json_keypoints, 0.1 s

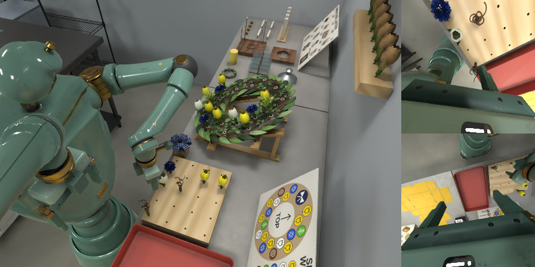R 307 -165 432, 0 0 -100, 0 100 0, 110. L 315 80 152, -2 1 -100, 72 -69 -2, 52. Base. Camera 662 -338 971, -24 62 -75, 94 35 -1
{"right": {"points": [307.4, -164.5, 552.0, 307.3, -229.5, 432.0, 307.3, -99.5, 432.0]}, "left": {"points": [317.2, 79.0, 272.3, 340.7, 54.9, 151.5, 288.5, 105.1, 153.1]}, "base": [0.0, 0.0, 0.000]}

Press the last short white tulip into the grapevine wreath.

{"right": {"points": [307.3, -164.6, 552.0, 307.3, -229.7, 432.0, 307.3, -99.7, 432.0]}, "left": {"points": [318.6, 87.8, 271.2, 344.7, 68.2, 150.2, 285.6, 110.1, 152.4]}}
